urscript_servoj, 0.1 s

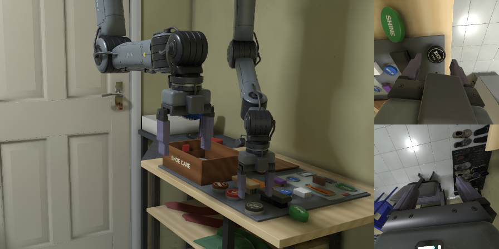R joints 7 0 -3 93 2 -100 1, 472 -230 285, 0 0 -100, 0 100 0, 94. L joints -9 4 -27 76 1 -66 12, 297 113 70, 0 0 -100, -26 -97 0, 74. Torso joints 771. Base. Camera 1313 -727 528, -84 50 -20, 51 86 2
servoj([0.1203, -0.0005, -0.0467, 1.6278, 0.0275, -1.7479, 0.0192]) # right
rq_move(0) # right
servoj([-0.1563, 0.0785, -0.4746, 1.3254, 0.0132, -1.1479, 0.2097]) # left
rq_move(54) # left
set_torso([0.771])
set_base([0.000, 0.000, 0.0000])

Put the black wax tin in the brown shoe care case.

servoj([-0.1519, 0.0756, -0.4742, 1.3103, 0.0128, -1.1383, 0.2097]) # left
